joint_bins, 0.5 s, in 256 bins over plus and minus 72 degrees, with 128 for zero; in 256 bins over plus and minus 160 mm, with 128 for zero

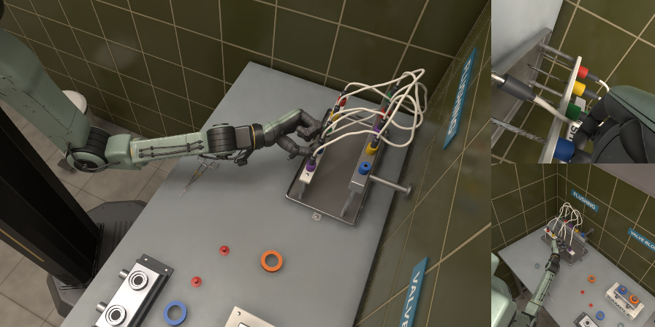R joints 4 7 97 34 -20 -110, 760 -36 997, 85 -49 -17, 52 84 14, 0, tips 18 47 127, 24 72 131, 8 54 76, -14 52 68. Torso joints 679. Base. Camera 520 -585 1770, 4 55 -83, 100 -7 0

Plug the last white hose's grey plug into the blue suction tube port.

125 128 133 113 125 143 0 121 108 142 122 153 144 128 128 128 128 128 128 128 128 128 128
